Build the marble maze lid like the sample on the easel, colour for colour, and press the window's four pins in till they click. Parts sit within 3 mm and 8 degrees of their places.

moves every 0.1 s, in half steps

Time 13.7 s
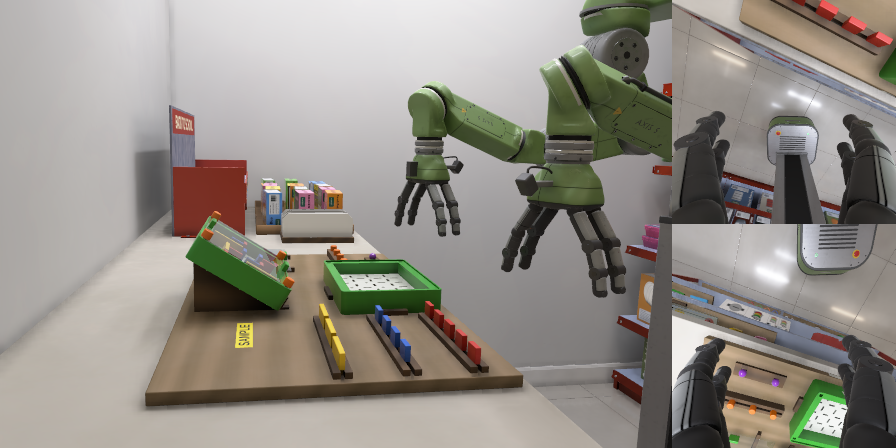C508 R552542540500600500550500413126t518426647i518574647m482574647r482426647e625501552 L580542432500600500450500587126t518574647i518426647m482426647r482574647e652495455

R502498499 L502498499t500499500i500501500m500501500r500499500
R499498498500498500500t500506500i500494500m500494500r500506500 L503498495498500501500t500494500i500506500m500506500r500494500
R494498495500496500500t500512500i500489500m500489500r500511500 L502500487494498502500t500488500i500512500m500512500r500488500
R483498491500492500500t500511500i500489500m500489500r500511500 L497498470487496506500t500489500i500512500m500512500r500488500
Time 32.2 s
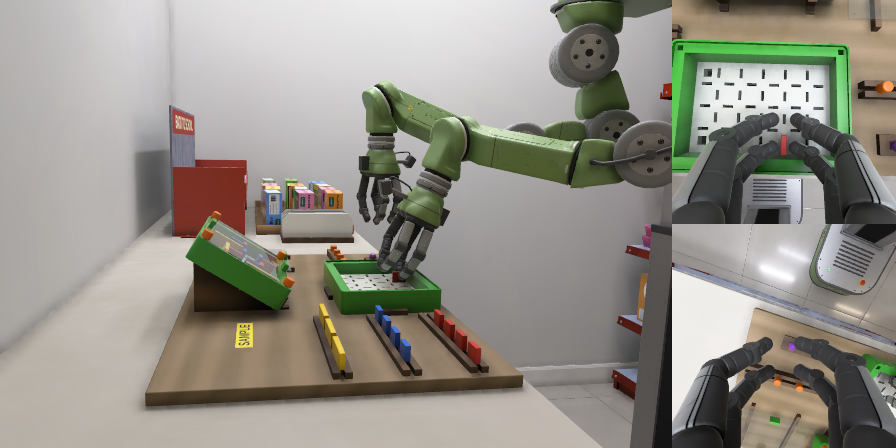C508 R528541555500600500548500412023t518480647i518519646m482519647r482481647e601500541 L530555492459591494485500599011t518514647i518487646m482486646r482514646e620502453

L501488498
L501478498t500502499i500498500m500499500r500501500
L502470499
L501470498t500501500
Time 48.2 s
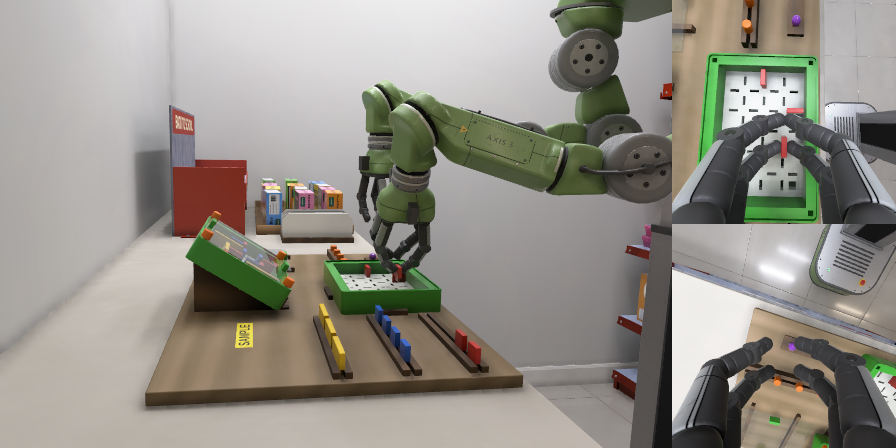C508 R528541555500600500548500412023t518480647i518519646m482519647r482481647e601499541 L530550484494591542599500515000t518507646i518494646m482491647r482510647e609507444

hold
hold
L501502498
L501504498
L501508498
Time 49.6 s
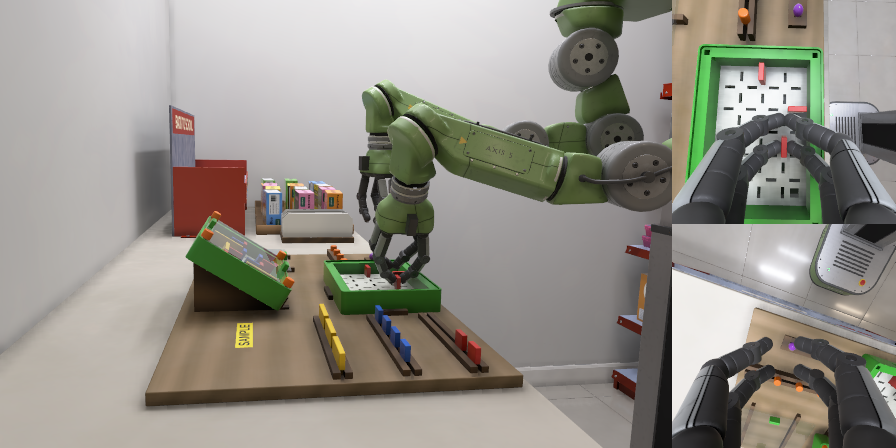C508 R528541555500600500548500412023t518480647i518519646m482519647r482481647e601499541 L530554484494591542599500515000t518507646i518494646m482491647r482510647e609509444

L503502497
L503504497i500503499
L502502499t500501500i500500499m500504498r500496498
Lt500504501i500496501m500499499r500500499
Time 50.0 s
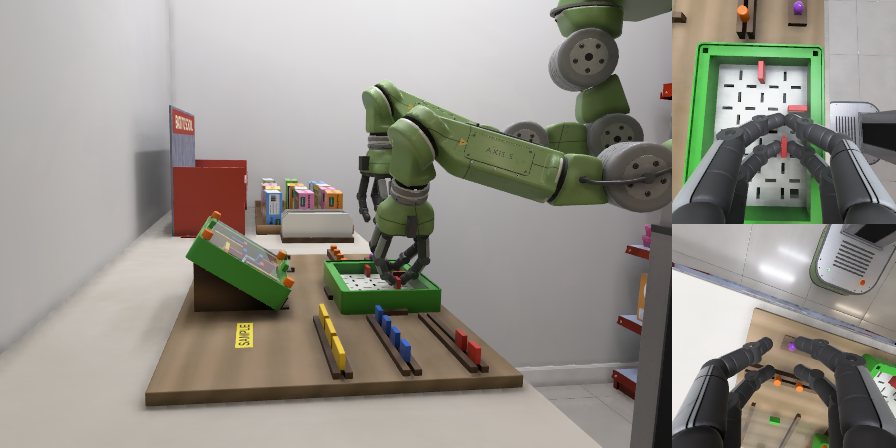C508 R528541555500600500548500412023t518480647i518519646m482519647r482481647e601499541 L530555483494591542599500515000t518507646i518493646m482491647r482510647e609510444

Lt500507501i500493501m500496499r500504499
Lm500495500r500504500
Lm500496500r500504500
Li500498500r500502500
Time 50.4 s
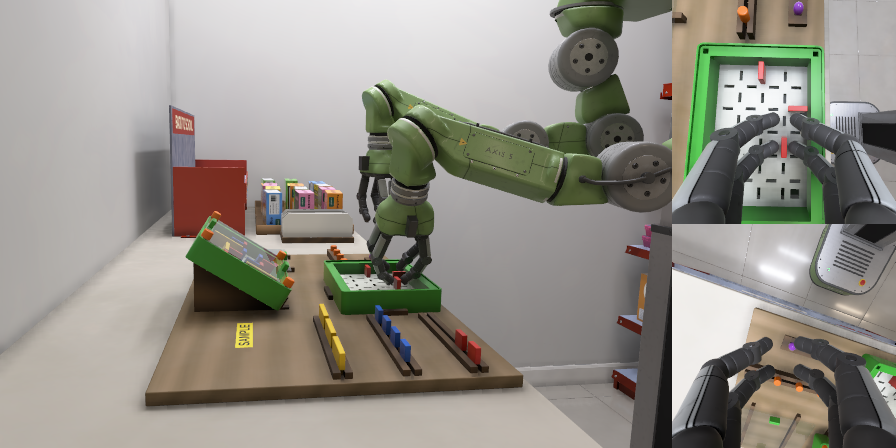C508 R528541555500600500548500412023t518480647i518519646m482519647r482481647e601499541 L530555484494591542599500515011t518514647i518487647m482486647r482514646e609510444

L502488499m500499500
L504478499t500502500i500498500m500499500r500502500
L504472499m500499500
L501470498
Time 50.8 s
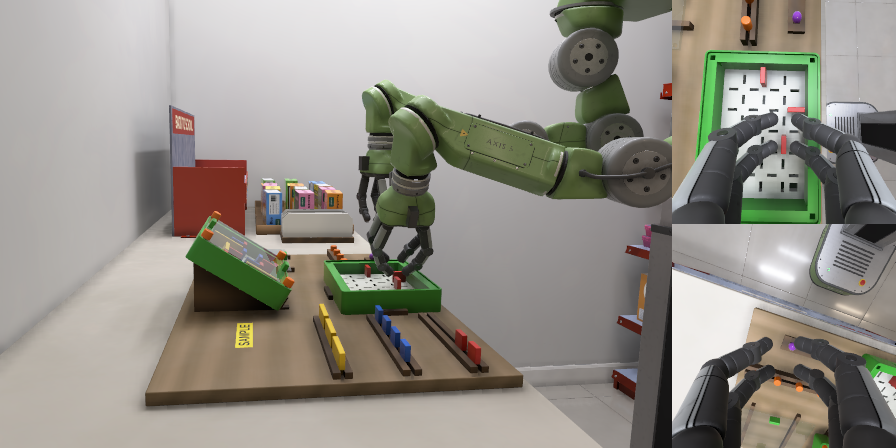C508 R528541555500600500548500412023t518480647i518519646m482519647r482481647e601499541 L530550484494591542599500515014t518515647i518485647m482485647r482515646e609508444

L499480490
L496490478
L492498461
L487498443
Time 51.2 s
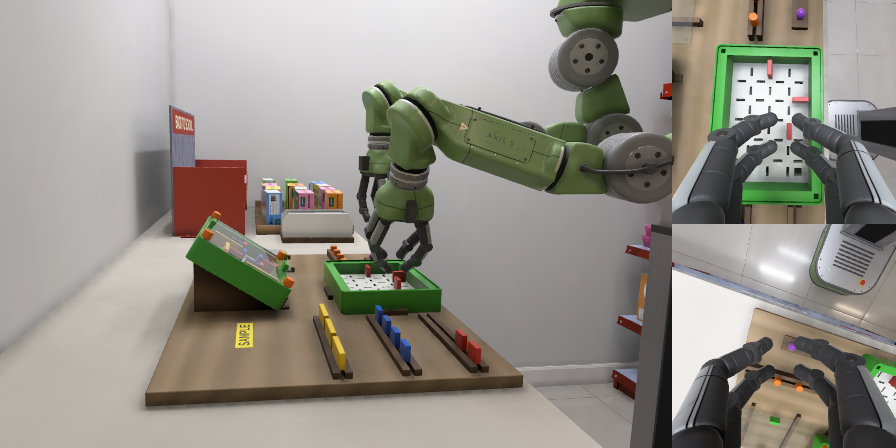C508 R528541555500600500548500412023t518480647i518519646m482519647r482481647e601499541 L529548479494591542599500515015t518516647i518485647m482485647r482516646e608506443

L481500420
L475498403
L476498397
L477498400
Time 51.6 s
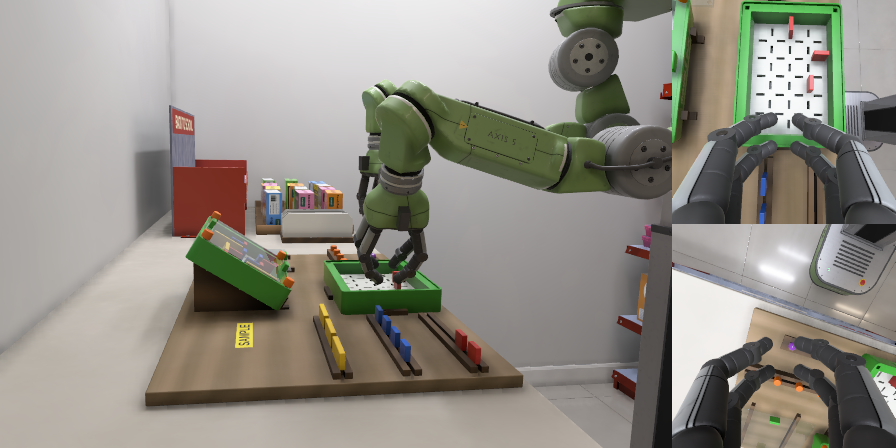C508 R528540555500600500548500412023t518480647i518519646m482519647r482481647e601499541 L523548459494591542599500515015t518516647i518485647m482485647r482516646e604504437

L479500414
L485504434
L491512457
L495516475
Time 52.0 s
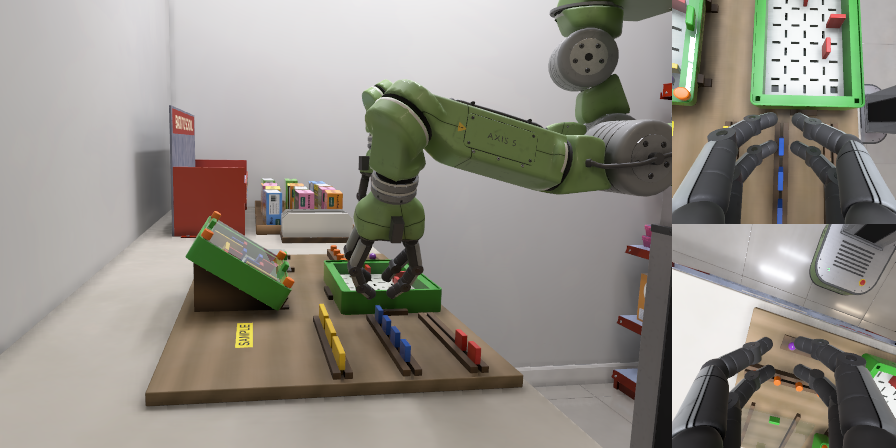C508 R528540555500600500548500412023t518480647i518519646m482519647r482481647e601499541 L519550444494591542599500515015t518516647i518485647m482485647r482516646e599503431

L499516488
L501512496
hold
L502500501
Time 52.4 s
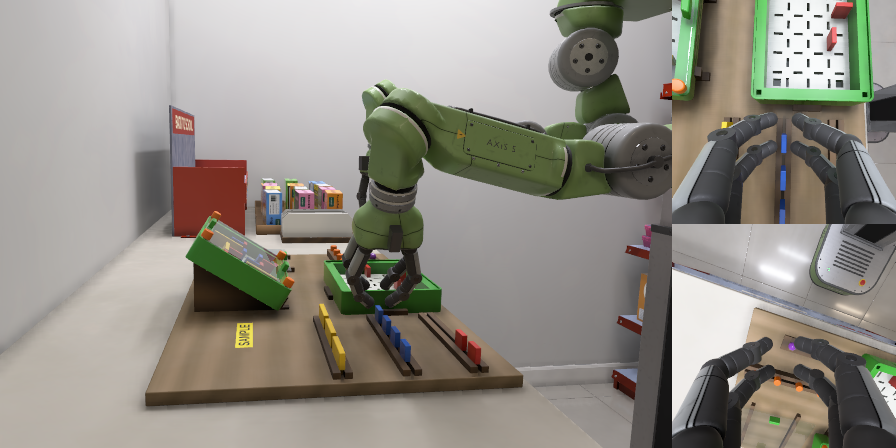C508 R528540555500600500548500412023t518480647i518519646m482519647r482481647e601499541 L519553443494591542599500515015t518516647i518485647m482485647r482516646e599504430

hold
hold
hold
L502502501
L502506501
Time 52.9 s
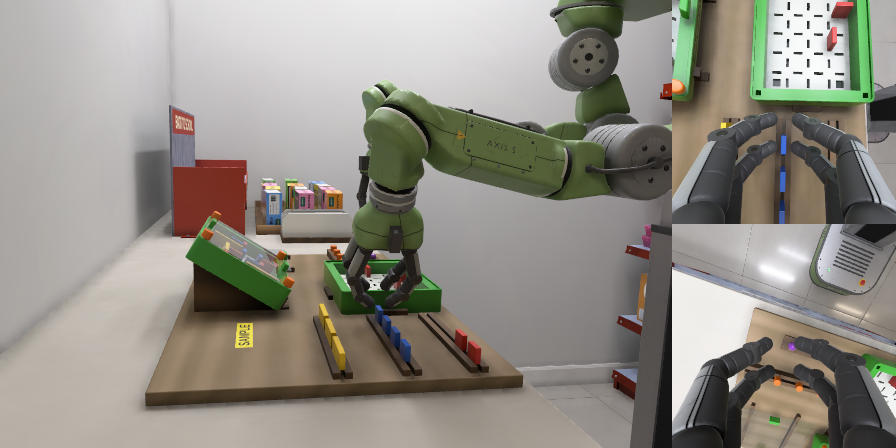C508 R528540555500600500548500412023t518480647i518519646m482519647r482481647e601499541 L519553443494591542599500515015t518516647i518485647m482485647r482516646e599504431

L502510501
L502512501e498512501
L502510501e498512501
L502506499t500497500i500503500m500503500r500498500
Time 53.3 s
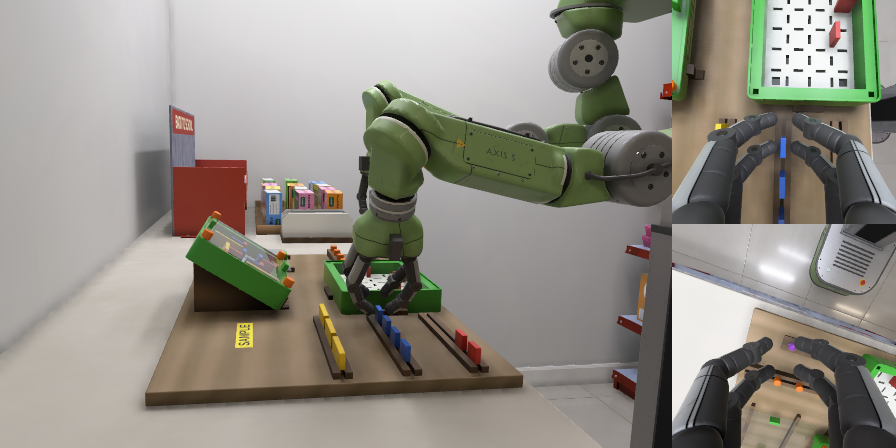C508 R528541555500600500548500412023t518480647i518519646m482519647r482481647e601499541 L519556443494591542599500515015t518516647i518485647m482485647r482516646e599506431

L502502499t500495500i500505500m500505500r500495500
Lt500495500i500505500m500505500
Lt500495500i500505500m500506500r500495500
Lt500495500i500505500m500506500r500495500
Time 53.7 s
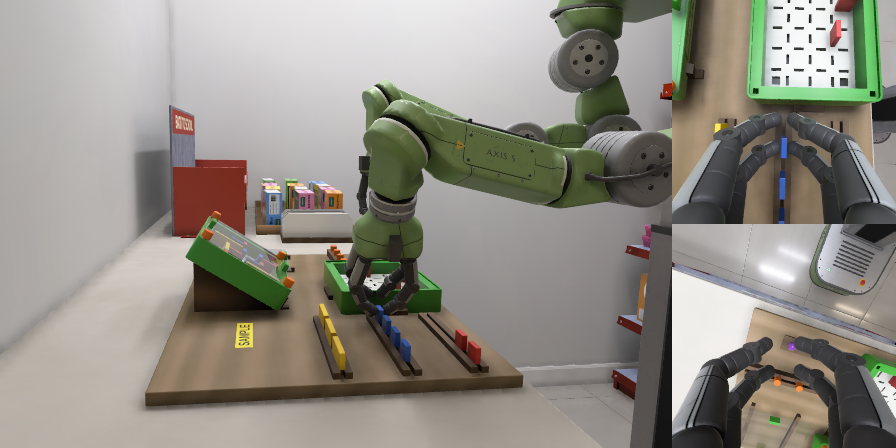C508 R528540555500600500548500412023t518480647i518519646m482519647r482481647e601499541 L519556443494591542599500515005t518510647i518490647m482489647r482511647e599506431

Lt500495500i500505500m500506500r500495500
L502496499t500497500i500503500m500502499r500499500
L502486499t500498498i500505497m500507496r500494497
L502474501t500495497i500509495m500512494r500489495
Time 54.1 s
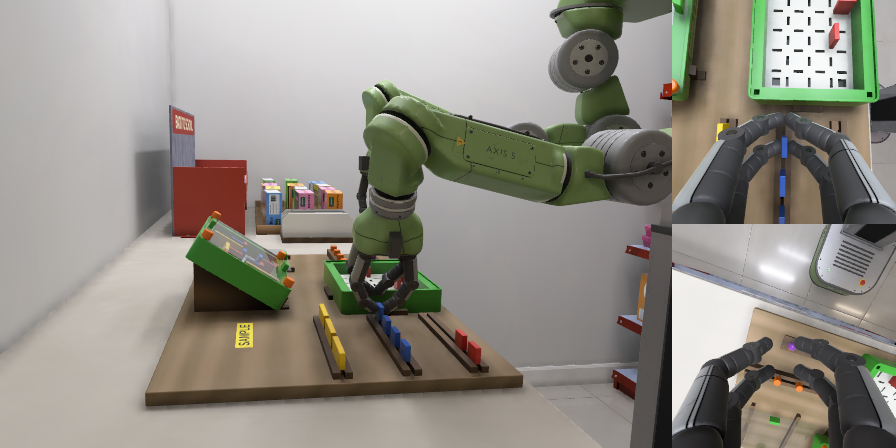C508 R528541555500600500548500412023t518480647i518519646m482519647r482481647e601499541 L519555443494591542599500515000t518507647i518493647m482491647r482511647e599506431

L502458508500494500500t500493495i500512493m500515492r500486493
L500448515500488500500t500498499i500503499m500506498r500495498
L498460528500478500500i500502499r500495498
L498480542500468500500t500499500
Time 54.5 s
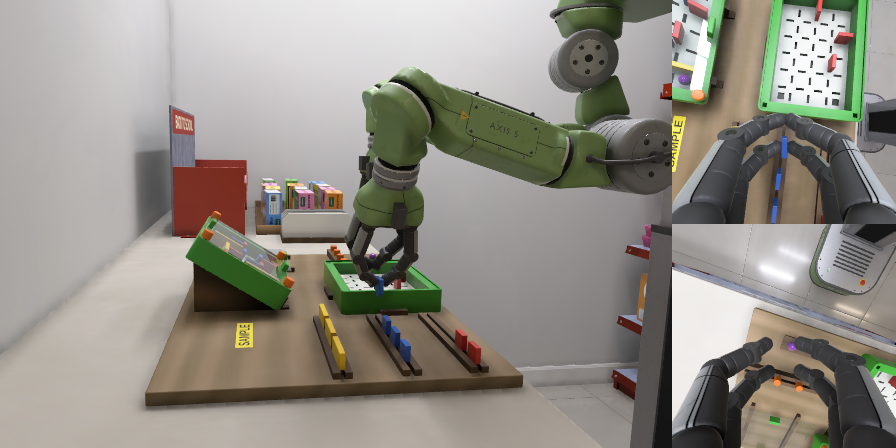C508 R528540555500600500548500412023t518480647i518519646m482519647r482481647e601499541 L518546448488591540596500528000t518507646i518494646m482491647r482511647e600502432

L497492559500454500500i500502499
L494498573500442500500
L493498581501434502500t500498499i500503499
Re498498501 L493498588501430502500e530520539
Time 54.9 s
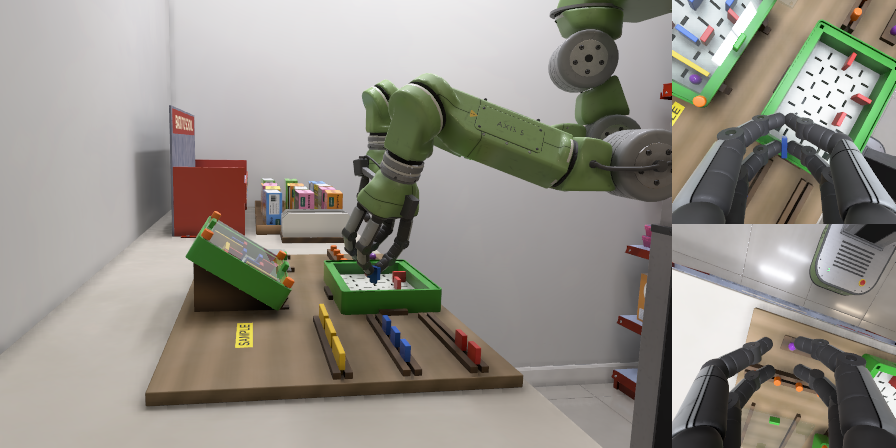C508 R528540555500600500548500412023t518480647i518519646m482519647r482481647e601499541 L516545462474591533579500562000t518507646i518494646m482491647r482511647e608505439

L493498590501428502500
L493500588502426501500
L494500587502426501500
L494498585501428502500
